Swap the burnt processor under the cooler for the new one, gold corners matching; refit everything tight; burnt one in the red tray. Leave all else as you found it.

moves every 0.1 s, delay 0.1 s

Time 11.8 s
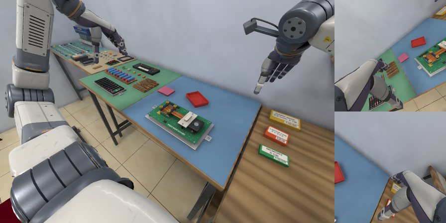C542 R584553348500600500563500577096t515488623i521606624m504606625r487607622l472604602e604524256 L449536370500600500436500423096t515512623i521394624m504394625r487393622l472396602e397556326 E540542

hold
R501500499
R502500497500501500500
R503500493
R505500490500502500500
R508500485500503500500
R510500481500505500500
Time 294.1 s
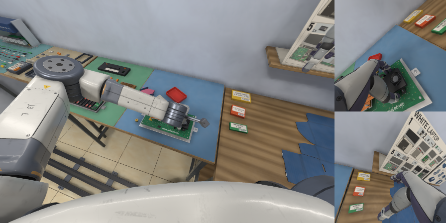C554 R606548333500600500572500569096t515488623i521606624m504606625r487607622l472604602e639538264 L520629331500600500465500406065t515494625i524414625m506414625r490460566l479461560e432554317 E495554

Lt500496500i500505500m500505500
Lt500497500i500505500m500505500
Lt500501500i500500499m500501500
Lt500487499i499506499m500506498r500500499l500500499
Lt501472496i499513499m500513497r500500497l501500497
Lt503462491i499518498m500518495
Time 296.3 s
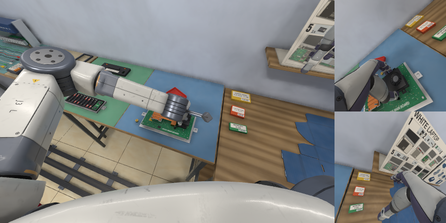C554 R606549333500600500572500569096t515488623i521606624m504606625r487607622l472604602e639539263 L520620331500600500465500406053t515489624i523420625m506420625r490457555l478459551e431548317 E495554

L515503530500495500500
L521504542500493500500e525504503
L526506551500492499500e532505503
L528507554500491499500e533517501
L528510555500491500500e535536498
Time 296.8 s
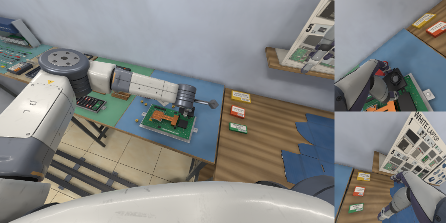C554 R606549333500600500573500569096t515488623i521606624m504606625r487607622l472604602e640539263 L527622346500600500474499404053t515489624i523420625m506420625r490457555l478459551e440550318 E495554

L527511554501491500500e538547494
L526514553501492500500e545546490
L524515550501492500500e549533486
L519518539501494500500
L513519526501495500500
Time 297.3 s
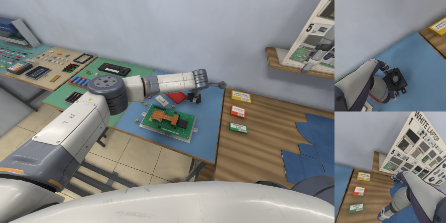C554 R606549333500600500572500569096t515488623i521606624m504606625r487607622l472604602e640539263 L541627372500600499488499401053t515489624i523420625m506420625r490457555l478459551e461568315 E495554

L507519513
L502517505
L500513501
L500509500t501471494i499515498m500515496
Lt500490499i500505499m500505499
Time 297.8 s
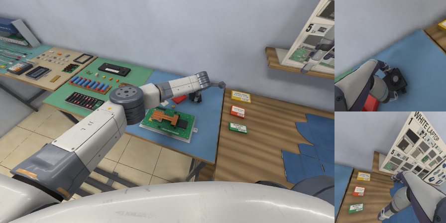C554 R606549333500600500572500569096t515488623i521606624m504606625r487607622l472604602e640539263 L544636379500600499492499400053t515489624i523420625m506420625r490457555l478459551e472573310 E495554

Lt500501500i500499500m500499500
Lt500502500i500496500m500497500
Lt500504500i500495500m500495500
Lt500509499i500487500m500487500r500502504l500500503
Lt500507500i500487500m500486500l500501503
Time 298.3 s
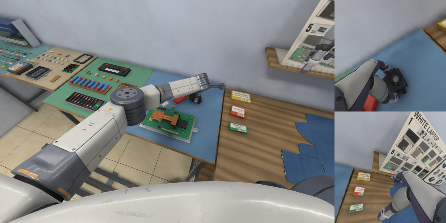C554 R606549333500600500572500569096t515488623i521606624m504606625r487607622l472604602e640539264 L544637379500600500492500400060t515493624i523417625m506418625r490457555l478459551e472573310 E495554

Lt500502500i500489499m500488500r500502507l501502506
Li500501500m500493500r500500504l501501503
Lt500498500i500505500r500500502l500500503
Lm500498501r500500502l500500502
Lm500499501
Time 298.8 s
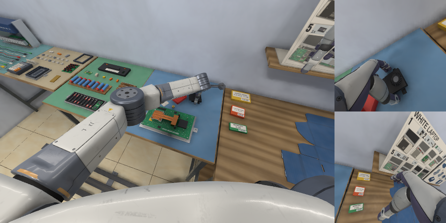C554 R606549333500600500572500569096t515488623i521606624m504606625r487607622l472604602e640539264 L544637379500600500492500400077t515498624i523407625m506404625r490459562l478460557e472573310 E495554

Lm500500501r500500502
Lm500501500r500500502l500500501
L500499501m500502500
L500496500
L499489499m500503500
L497482496500501500500m500504500l501501501
L491479491500502499500t500487500i500514500m500511500
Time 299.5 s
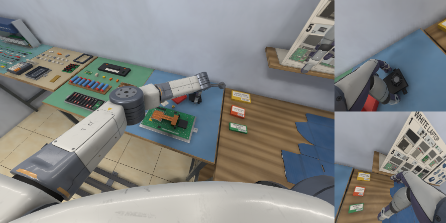C554 R606549333500600500572500569096t515488623i521606624m504606625r487607622l472604602e639539263 L544635379500600500492500400074t515497624i523409625m506406625r490459566l478460559e472572311 E495554

L484482484500503499500m500512500
L477485478500504499500t500488500i500513500m500512500e455493511
L474488473500505500500t500491500i500505500m500512500
L472489471500505500500t500498500i500504500m500505500
L472489470500505499500t500498500i500503500m500504500
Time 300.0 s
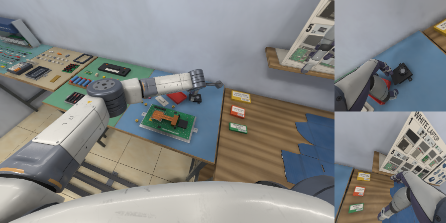C554 R606549333500600500572500569096t515488623i521606624m504606625r487607622l472604602e640539263 L536627371501600500487501401043t515483624i523425625m506423625r490459566l479461560e454569315 E495554

L471489470500505499500t500501500i500499500m500501500
L471491470500505499500t501491499i500503500m500505499r500500499l500499499e457496498
L471493470500505499500t500497500i500501500m500501500r500501500e461494497
L471496470500506499500t501488498i500507499m500506499r500500499l500500499
L471498470500506499500t500502500i500499500m500499500r500500501l500500501
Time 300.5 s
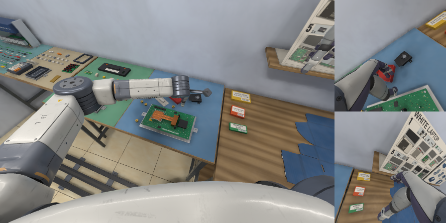C554 R606549333500600500572500569096t515488623i521606624m504606625r487607622l472604602e640539263 L522622356503600502478502402033t515477624i523428625m506429625r491460565l479461559e433568315 E495554

L470499470500506500500
L471500470500505500500t499506501i500497501m500497501
L472500471499505500500
L477500476499504499500
L484500483500503499500e480496492
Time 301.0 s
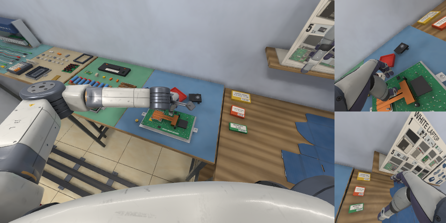C554 R606549333500600500572500569096t515488623i521606624m504606625r487607622l472604602e640539263 L508621341504600502469503405036t515479624i523428626m506428625r491460566l479461560e414568310 E495554

L492501490500502500500e489496496
L497500497
hold
hold
L500500500
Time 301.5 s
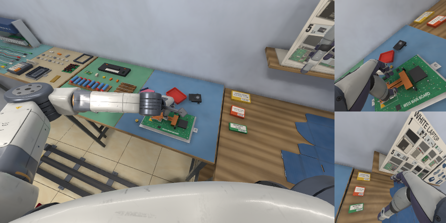C554 R606549333500600500573500569096t515488623i521606624m504606625r487607622l472604602e639539263 L503621337505600502466503406036t515479624i523428626m506428625r491460566l479461560e409567308 E495554

hold
L500502500
L500505500
L499511500
L499514500500499500500
L499515500
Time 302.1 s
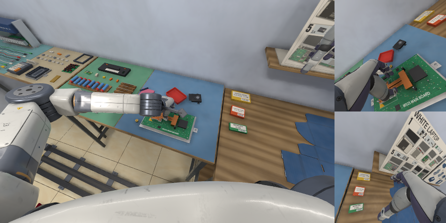C554 R606549333500600500572500569096t515488623i521606624m504606625r487607622l472604602e639539263 L503623337504600502466503406036t515479624i523428626m506428625r491460566l479461560e409568307 E495554

L500514500
L500511500
L500507500
L500503500
hold
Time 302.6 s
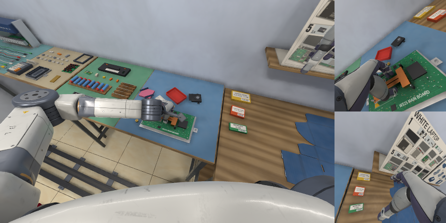C554 R606549333500600500572500569096t515488623i521606624m504606625r487607622l472604602e640539263 L503629337504600502467503406036t515479624i523428626m506428625r491460566l479461560e409572307 E495554

hold
Lt500495500i500506500m500505500
hold
Lt500495500i500506500m500505500
Lt500496500i500506500m500505500
Lt500496500i500506500m500505500
